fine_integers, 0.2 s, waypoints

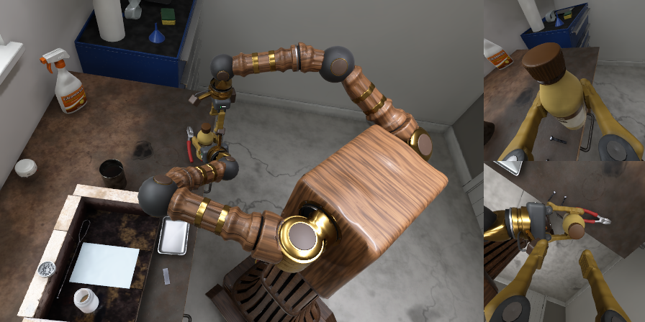R 504 84 1176, 0 0 -100, 90 -44 0, 56. L 537 100 1049, 87 -27 -42, -30 -95 -1, 51. Camera -33 591 1992, 36 -46 -81, -65 -75 14
50358,8356,117565,26684,16544,-22,5572,53709,10010,104949,24919,-3913,15908,5101

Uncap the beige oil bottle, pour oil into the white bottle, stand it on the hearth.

51054,9004,115801,27372,15409,86,5572,51400,8749,102899,24688,-4348,15748,4208
